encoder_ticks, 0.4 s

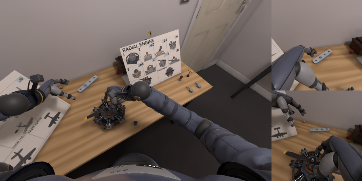R joints 33 12 -57 115 34 -70 51, 392 137 137, -26 47 -85, 86 51 2, 21, tips 15 22 124, 15 72 125, 7 43 74, -10 40 66, -21 39 60. L joints 34 96 -62 134 19 -36 127, 450 331 173, 35 -50 -79, -82 -57 0, 96, tips 15 12 123, 23 -106 124, 6 -104 125, -10 -40 66, -21 -39 59. Torso joints 743. Base. Head 0 54. Camera 123 0 624, 58 0 -81, 0 -100 0
2426,2189,1400,3355,2440,1248,2632,21,15,22,124,15,72,125,7,43,74,-10,40,66,-21,39,60,2438,3145,1345,3572,2267,1640,3498,96,15,12,123,23,-106,124,6,-104,125,-10,-40,66,-21,-39,59,743,0,0,2048,2048,2668

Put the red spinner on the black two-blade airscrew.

2417,2218,1423,3378,2436,1245,2647,21,16,21,124,15,72,125,7,44,74,-10,40,65,-21,39,59,2441,3087,1373,3548,2321,1603,3427,76,15,-4,124,24,-91,125,6,-94,125,-10,-40,65,-21,-39,59,743,0,0,2048,2050,2668
